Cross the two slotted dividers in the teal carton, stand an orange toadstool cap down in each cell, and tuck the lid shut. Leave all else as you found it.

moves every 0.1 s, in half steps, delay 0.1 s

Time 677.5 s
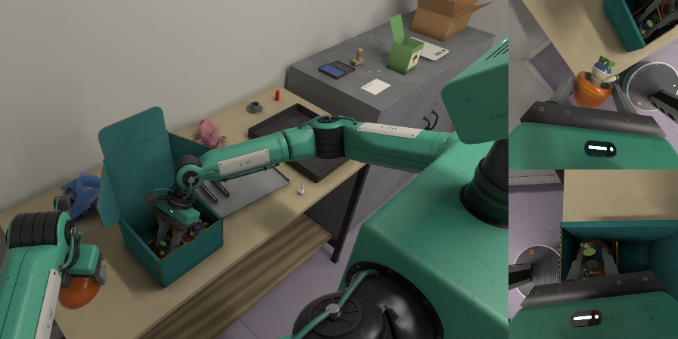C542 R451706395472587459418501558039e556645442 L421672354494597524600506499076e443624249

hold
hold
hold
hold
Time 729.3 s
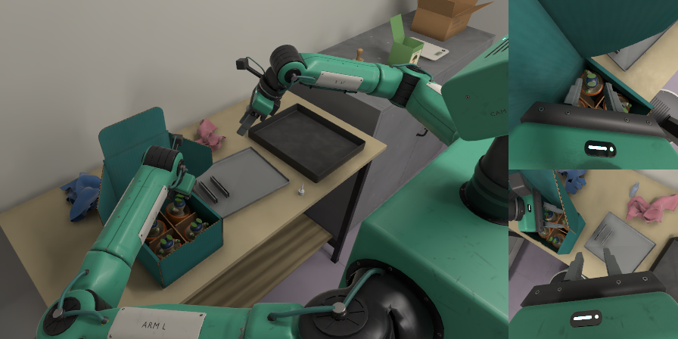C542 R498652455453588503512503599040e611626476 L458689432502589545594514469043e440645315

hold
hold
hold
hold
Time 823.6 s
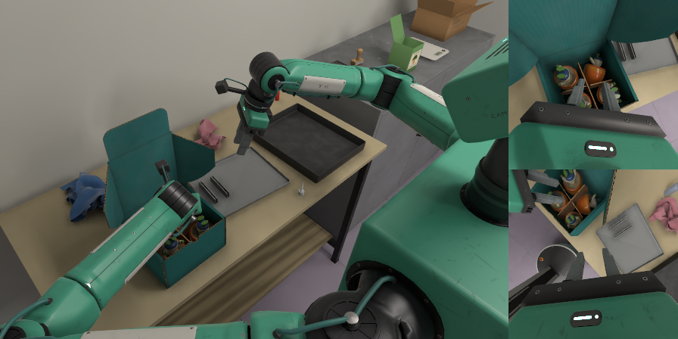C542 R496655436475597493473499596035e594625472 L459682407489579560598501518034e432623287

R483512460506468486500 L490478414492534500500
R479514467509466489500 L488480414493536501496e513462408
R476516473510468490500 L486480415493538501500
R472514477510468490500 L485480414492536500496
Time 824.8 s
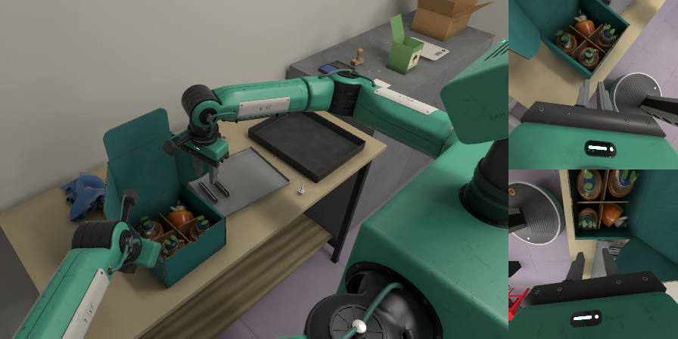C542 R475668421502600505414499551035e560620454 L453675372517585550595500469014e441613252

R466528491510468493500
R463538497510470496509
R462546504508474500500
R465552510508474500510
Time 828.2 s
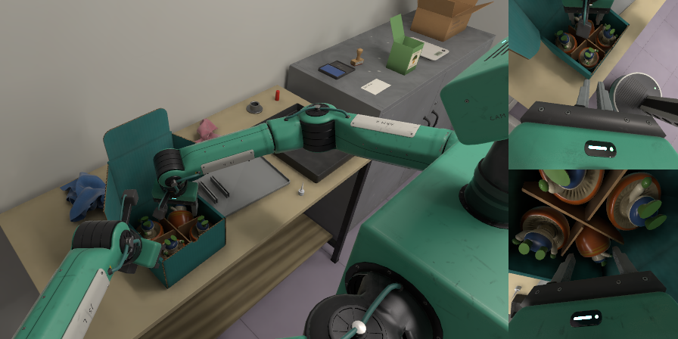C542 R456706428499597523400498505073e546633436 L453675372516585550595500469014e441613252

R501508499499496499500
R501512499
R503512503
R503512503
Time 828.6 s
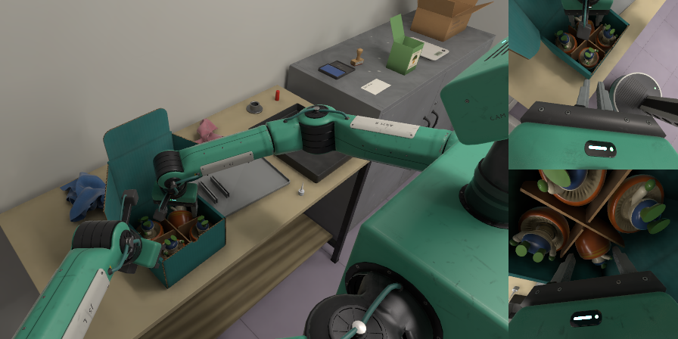C542 R456708428500598522400499504073e546635435 L453675372516585550595500469014e441613252

R503510503500500500505
R503510503
R503510503
R503508500
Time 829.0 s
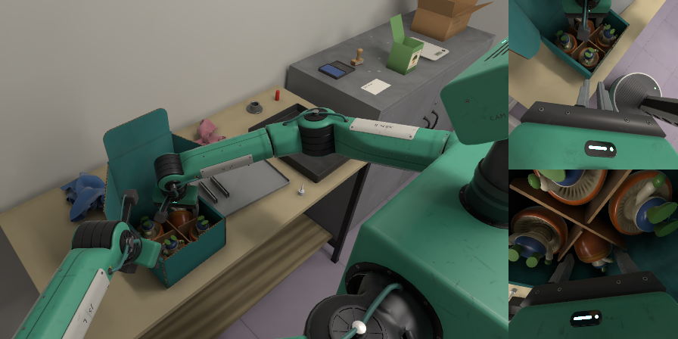C542 R456711429500598522400499504078e546636434 L453675372516585550595500469014e441613252

R504508501501500501503
R503508503
R503510503500500500500
R504512501
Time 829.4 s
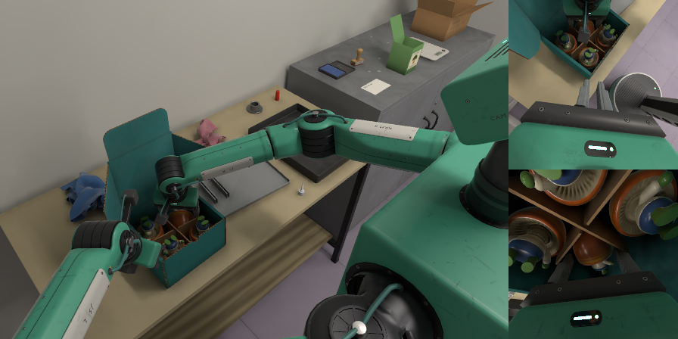C542 R456712429499597523400498504081e546637434 L453675372516585550595500469014e441613252

R506514503
hold
hold
R507512501
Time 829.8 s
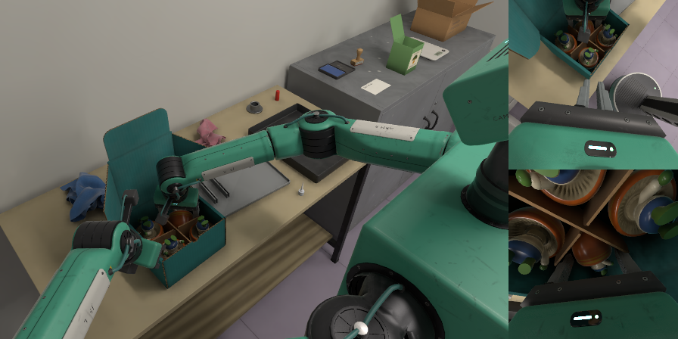C542 R455713429497597522400496503081e546637434 L453675372516585550595500469014e441613252

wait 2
R507506501
R507500499
R507496499
R507494499
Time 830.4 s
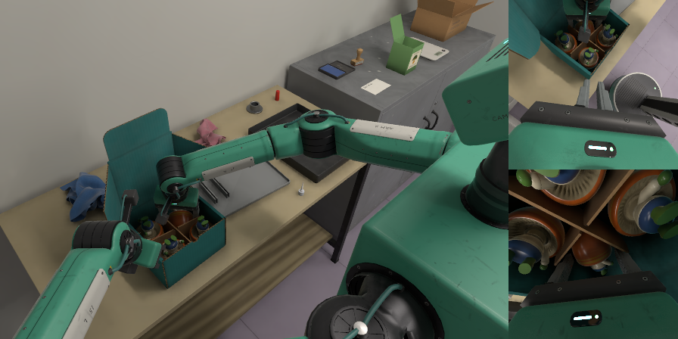C542 R456713429498598522400497504081e546637435 L453675372516585550595500469014e441614252

hold
hold
hold
hold
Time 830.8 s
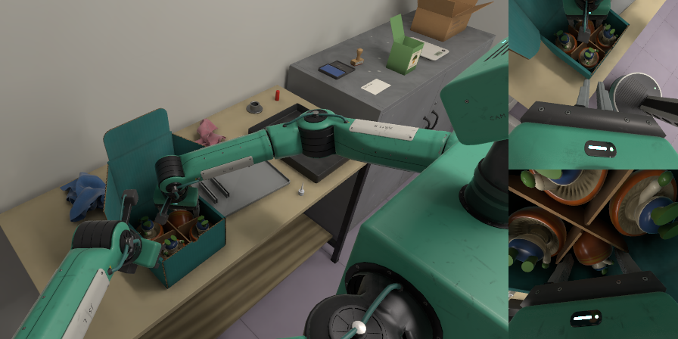C542 R456712429500597522400499504081e546636434 L453675372516585550595500469014e441613252

R503496500500500500497
R504494501
R504494504
hold
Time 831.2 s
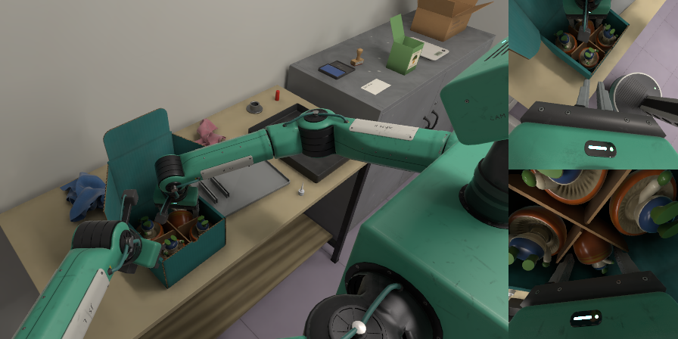C542 R456712429500597522400499504078e546636435 L453675372516585550595500469014e441613252

R504500501
hold
R504502501
R503504503
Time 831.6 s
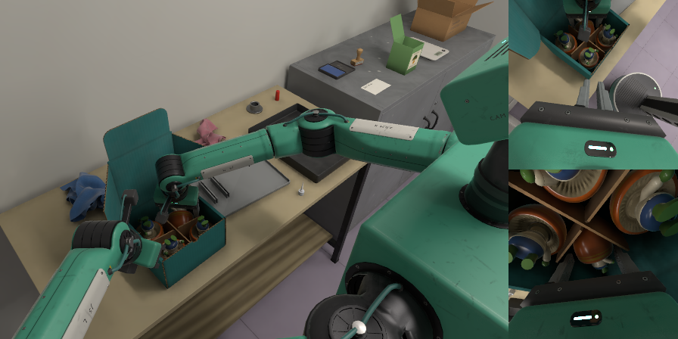C542 R456712430500597522400499504078e546636435 L453675372516585550595500469014e441613252

R503504503
R503504500
hold
hold
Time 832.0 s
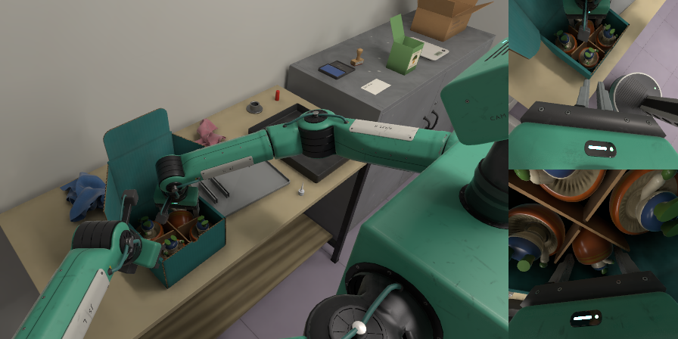C542 R456713430499597522400499504079e546637434 L453675372516585550595500469014e441613252

hold
hold
hold
hold
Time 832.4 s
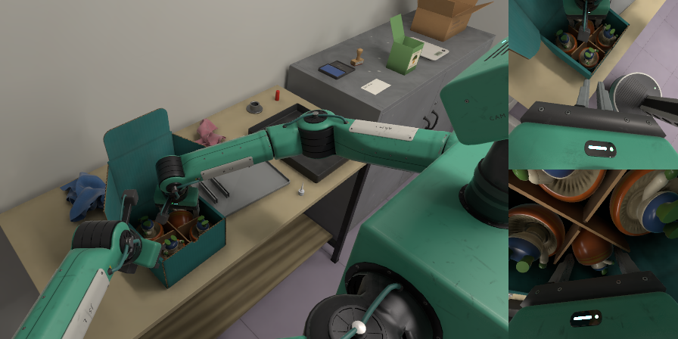C542 R456713430499597522400499504079e546637434 L453675372516585550595500469014e441613252

hold
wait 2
R504500501
R504504501500500500503
R504506501
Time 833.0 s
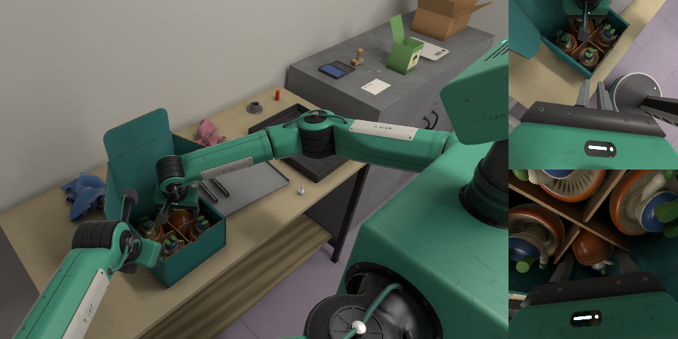C542 R456713430499597522400499504079e546637434 L453675372516585550595500469014e441613252

R503504500
R503502500
R503504500
R503506500
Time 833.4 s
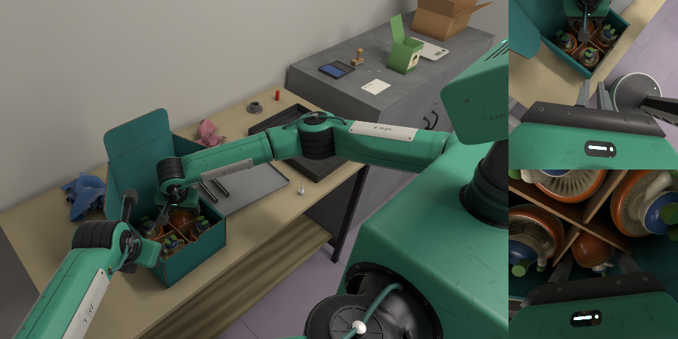C542 R456715430500597522400499504082e546638434 L453675372516585550595500469014e441613252

R503506500
R504504501
R504504501
hold
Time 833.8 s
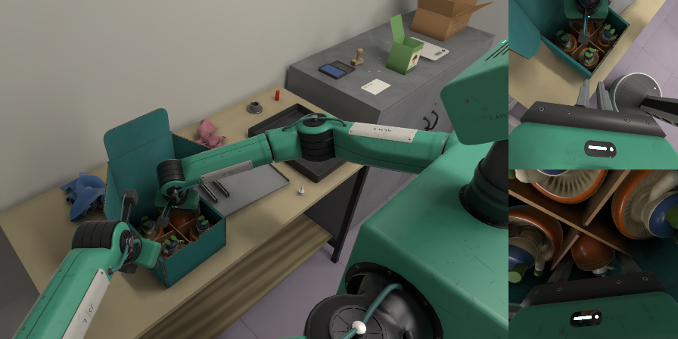C542 R456717430500597522400499504082e546639433 L453675372516585550595500469014e441613252

R503500500
R503500500
hold
hold
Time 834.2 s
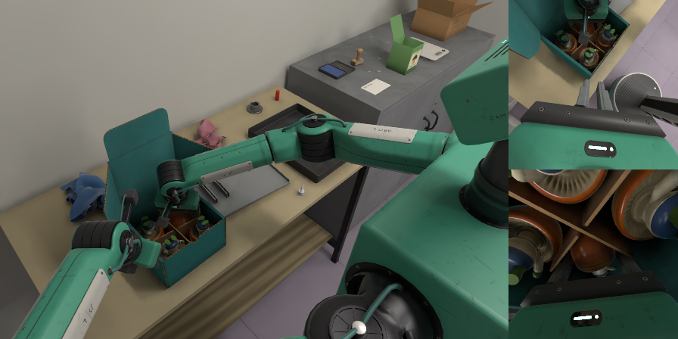C542 R456717430500597522400499504082e546639433 L453675372516585550595500469014e441613252

hold
R501498501
R501500501
hold
hold
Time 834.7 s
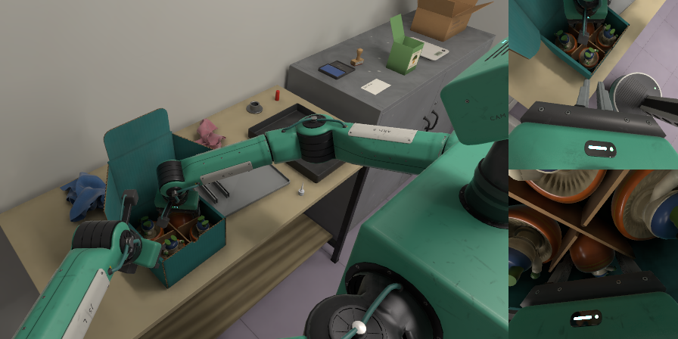C542 R456718431500597522400499504082e546639433 L453675372516585550595500469014e441613252

R503498500500500500497
hold
hold
hold
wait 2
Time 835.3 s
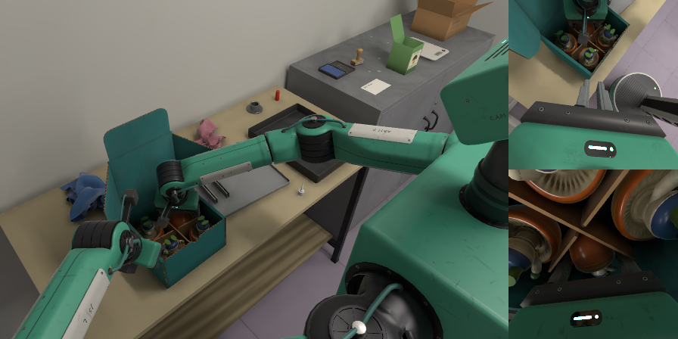C542 R456718431500597522400499504081e545639432 L453675372516585550595500469014e441613252

R503498500500500500497
hold
R504498499500500500497
hold
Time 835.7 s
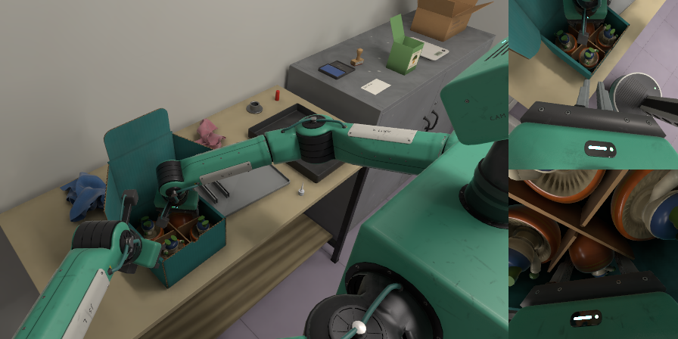C542 R456718431500597522400499504075e545639432 L453675372516585550595500469014e441613252

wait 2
R503496500
R503492500
R503490500
R503488500
R503486500
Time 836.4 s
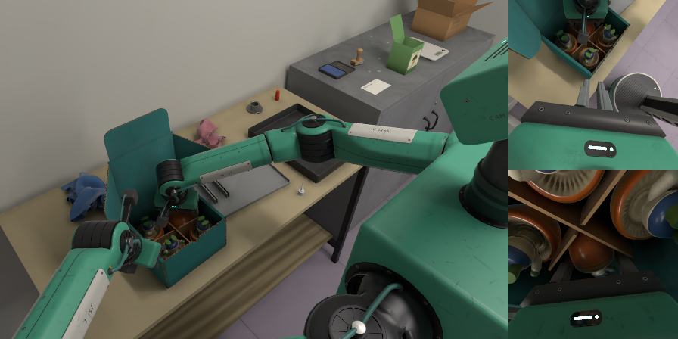C542 R456716431500597522400499504075e545638433 L453675372516585550595500469014e441613252

R503486500
R504488499
R504490499
R503492500
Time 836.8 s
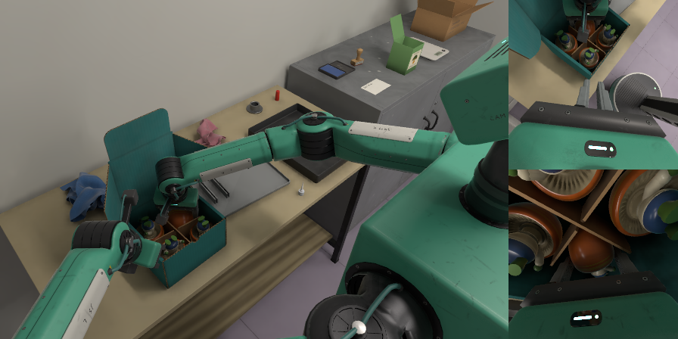C542 R456714431500597522400499504075e546637433 L453675372516585550595500469014e441613252

R503494500
hold
hold
hold
R503488500504500501497
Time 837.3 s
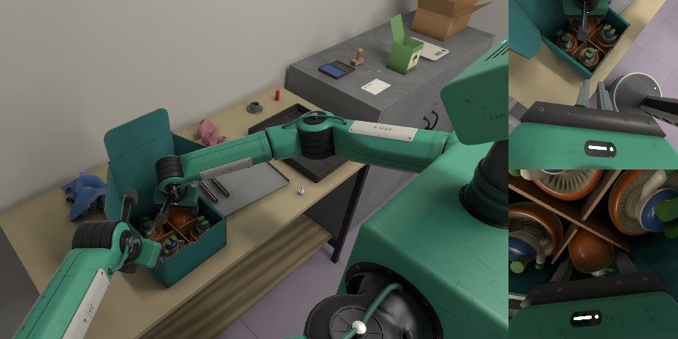C542 R456714431500597522400499504075e546637433 L453675372516585550595500469014e441613252

R503480500507500501500
R503476500508500500500
R504474499510500499500
R503468500511500500500
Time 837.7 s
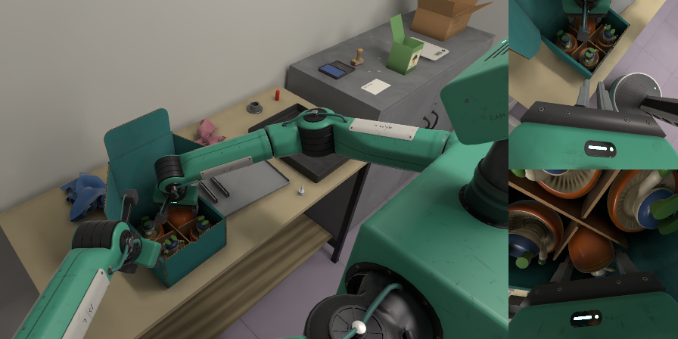C542 R456710431500596527400499503075e545634434 L453675372516585550595500469014e441613252

R503464500511500500500
R506460497508500500500
R507454496506500500500
R509452494506500500500
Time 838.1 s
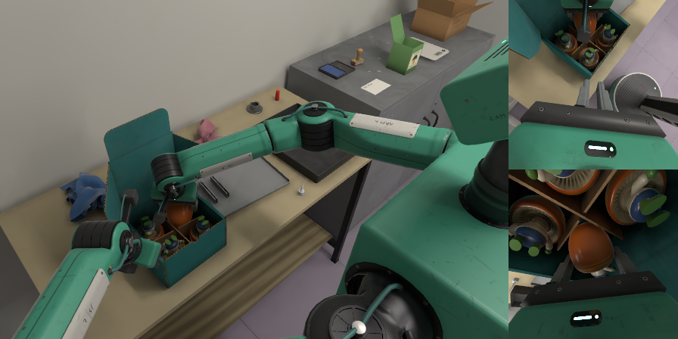C542 R456703430500594534400499503075e545629435 L453675372517585550595500469014e441613252

R511450492506502500500
R520446489501510499500e504482507
R527446490500518500500
R520466494500514500500
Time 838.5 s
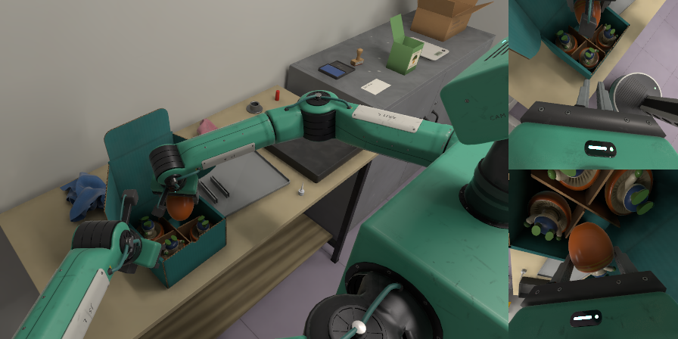C542 R459692428502593537400499508075e546624438 L453675372517585550595500469014e441613252

hold
hold
hold
R520474494500510500500
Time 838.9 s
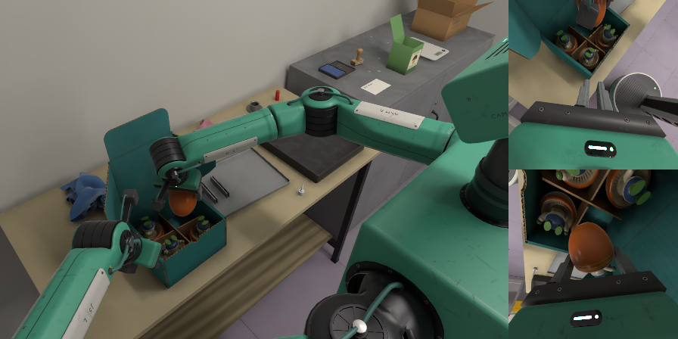C542 R460689428504593537401499513075e546623438 L453675372517585550595500469014e441613252

R535452487499518501500
R540454489500506503500
R538470493503486506500
R535480493504472510500
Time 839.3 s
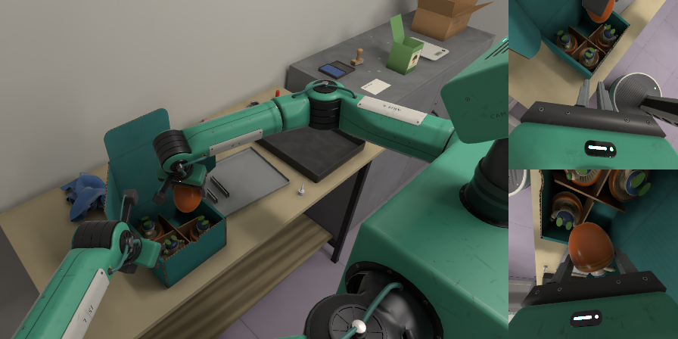C542 R466682426504593537402497517075e551619445 L453675372516585550595500469014e441613252

R534484494506466511500
R535488496506466511500
R537490495506466509500
R535488493506464509500
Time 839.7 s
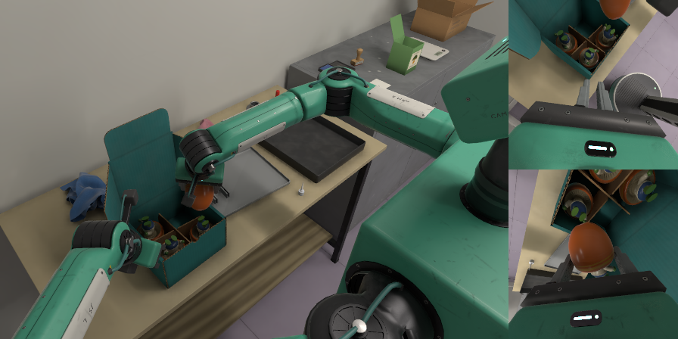C542 R474679425486591539401489492075e561616454 L453675372517585550595500469014e441613252

R534488494504464510500
R533490499504466510500
R531494503506466511500 L504500504500502500500
R528496506506466511500 L508506531497512503500
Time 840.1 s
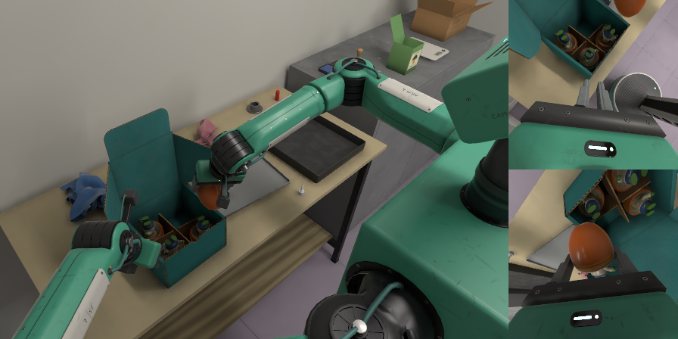C542 R480677424469588537408482465075e571614462 L453675372517585550595500468014e440613253

R524496507506466511500 L512514558491522506500
R520500511504466510500 L515518572490528507500
R518502513506464509500 L517518571491528506500
R518500513506464511500 L517516568491528506500e478502603
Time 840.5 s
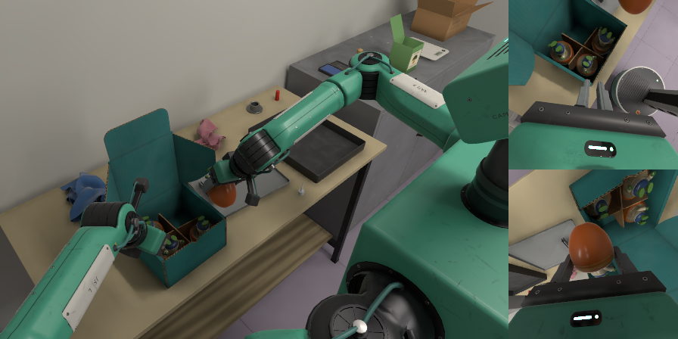C542 R485677426453583530422477442075e583614468 L455679384521588542588501453014e434614272

R518498513506466511500 L517516568490528507500e483498605
R518500516506466511500 L517518568491528508500
R517502517506466511500 L514520568493526507500
R518502516506464511500 L512522561491524506500
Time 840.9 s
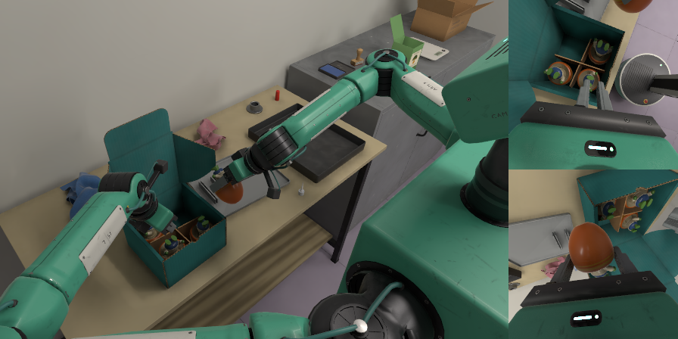C542 R488677429440578519442475422075e596614473 L458683399525592531576501435014e432615294

R520502514506464511500 L511526554493520507500
R520500514506466511500 L510528550494518508500
R518500513506466511500 L508530545494518508500
R517502514506466511500 L507532538496516507500
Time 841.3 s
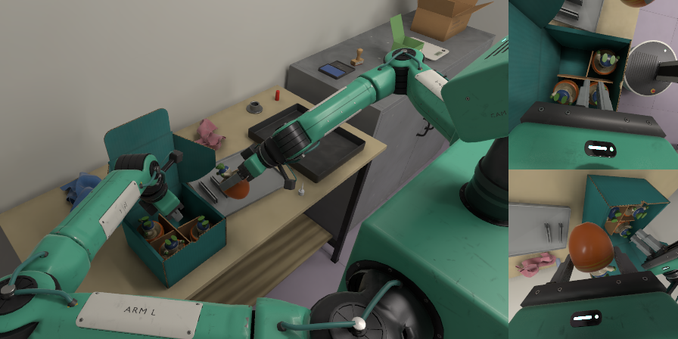C542 R492678433431572505467475409075e609614476 L460689411524595522565501424014e433617311

R517502514504468510500 L506532528497512506500
R513500507503480506500 L504530516497506503500
L501528504
L499518499
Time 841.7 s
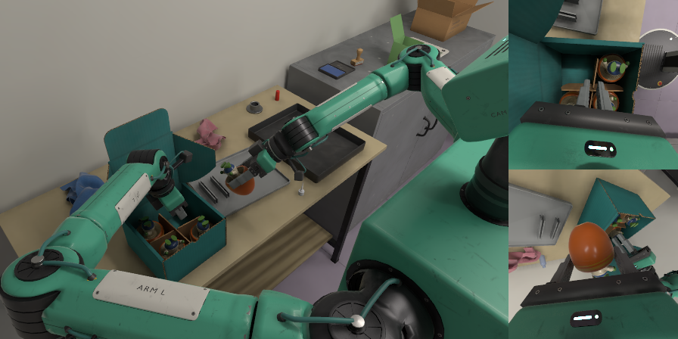C542 R494679435427568493487476404075e615612477 L461697417523596517559500419014e435621318

hold
L501498499
hold
hold
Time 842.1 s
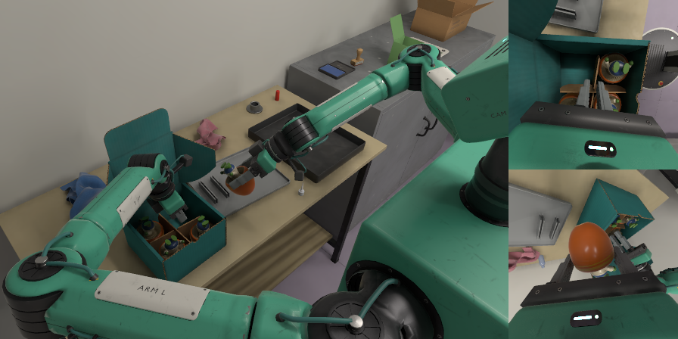C542 R494679435427568493486476404075e615612477 L460698417523596517559500419014e435621318

hold
hold
R501498499
hold
R500500497 L501498496
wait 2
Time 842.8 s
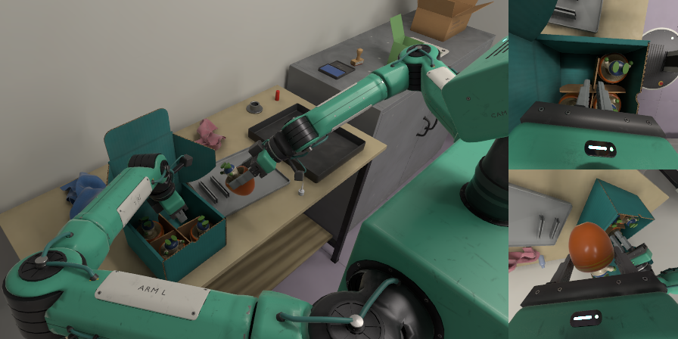C542 R494679435427568493486476404075e614612477 L460698417523596517559500419014e435621317

hold
L503508497
L506518494500498500500
L507522493e501506501
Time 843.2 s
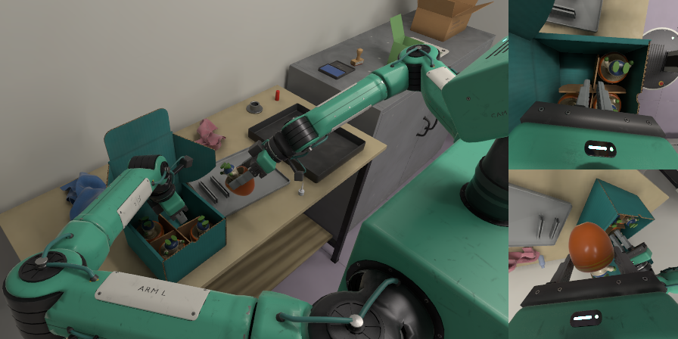C542 R494679435427568493486476404075e614612477 L461700416523596517560500420014e435622317

L504522493501498501500
L503520497
L501518499
L501516499
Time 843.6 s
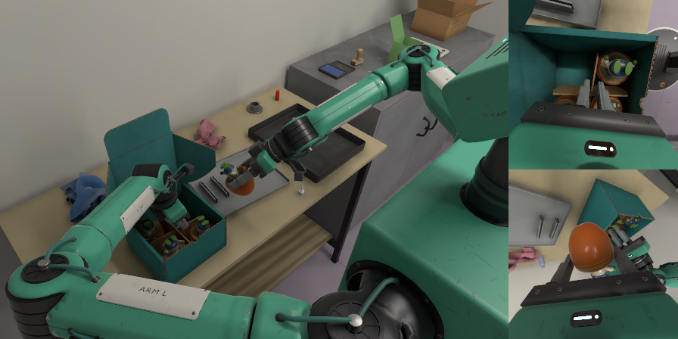C542 R494679435427568493486476404075e614612477 L461705416523596518560501420014e435624317

L501516499
L501510499
hold
hold
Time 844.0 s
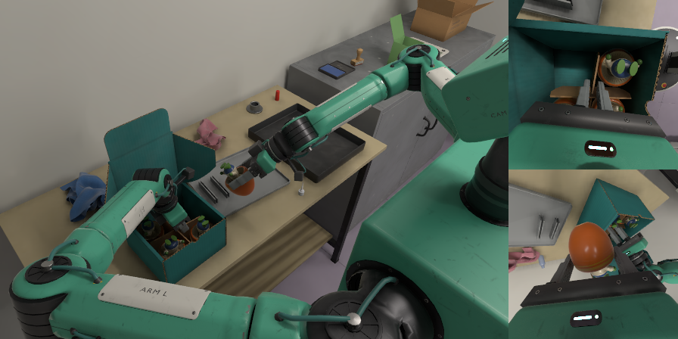C542 R494679435427568493486476404075e614612477 L461708416523596518560501420014e435625318

L501498499500500500496
hold
L501498499500500500497
hold
L503498497500500500497
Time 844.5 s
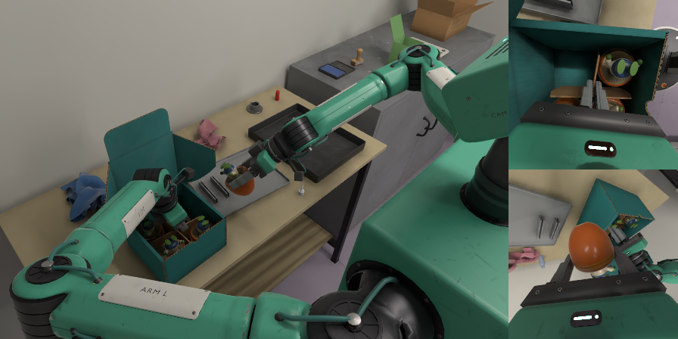C542 R494679435427568493486476404075e614612477 L461708416523596518560501420005e435625318

hold
L501498499
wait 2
L501498499500500500506
hold
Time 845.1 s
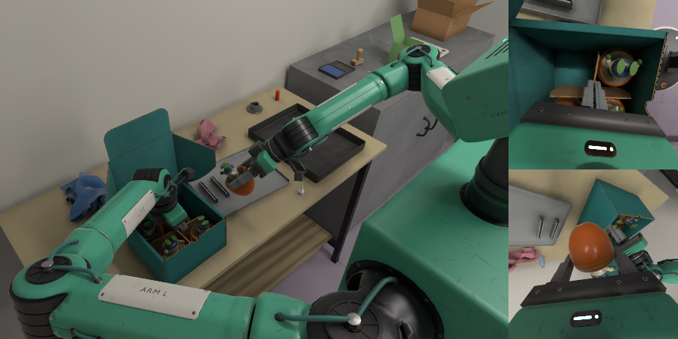C542 R494679435427568493486476404075e614612477 L461708416523596518560500420002e435625318

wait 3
L501498499500498500500
L500498500
L499498501500496500500
L497498503500494500500
L497498503500494500500
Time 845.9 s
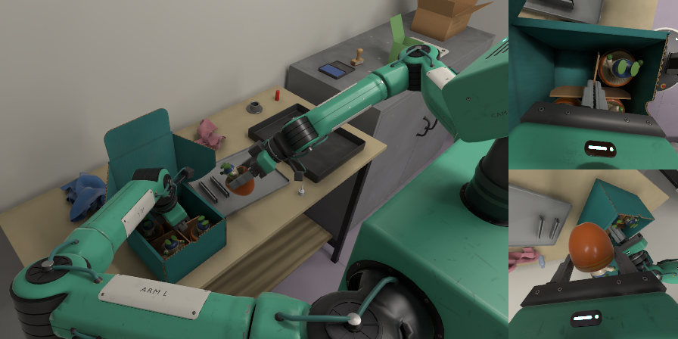C542 R494679435427568493486476404075e614612477 L461708416522596518562500422002e435625318

L499498501500494500500
L499498501501494501500
L497498503501494501500
L497498503500494500500
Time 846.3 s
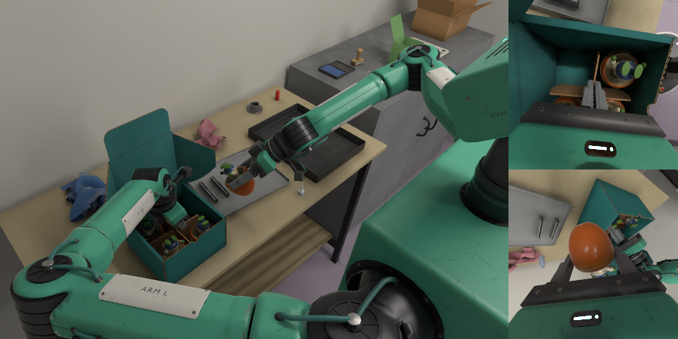C542 R494679435427568493486476404075e614612477 L460708417521596519566501425002e435625318

L497498503500494500500
L500498503500494500500
hold
hold
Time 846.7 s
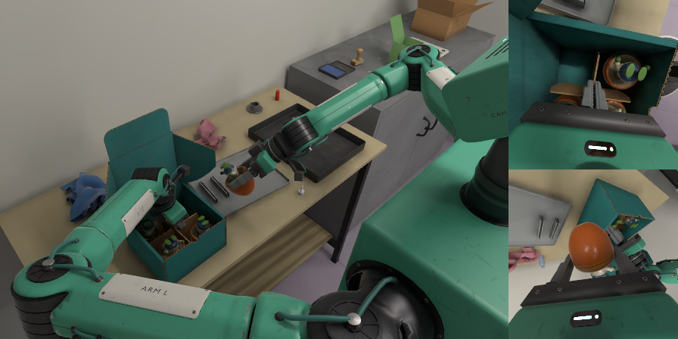C542 R494679435427568493486476404075e614612477 L459708418521596520569500428002e436625318

hold
hold
L501498499500500500512
hold
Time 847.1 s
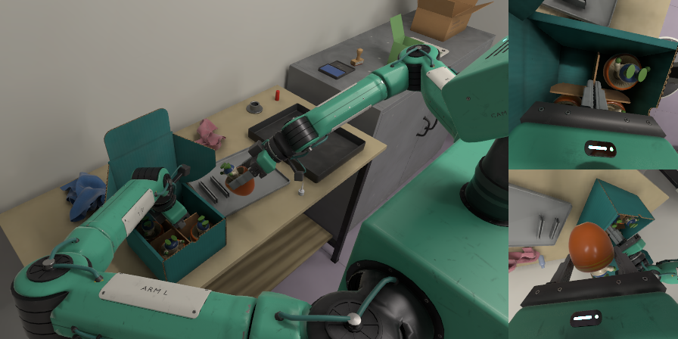C542 R494679435427568493486476404075e614612477 L459708418521596520569500428002e436625318

hold
hold
L501490499
L501478499
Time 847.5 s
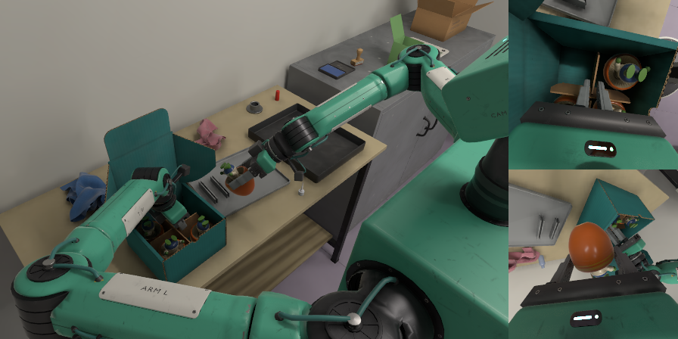C542 R494679435427568493486476404075e614612477 L459707418521596520569500428014e435625318

L501468499500498500500
L503464497
L510456493499490496500
L520444489496478493500
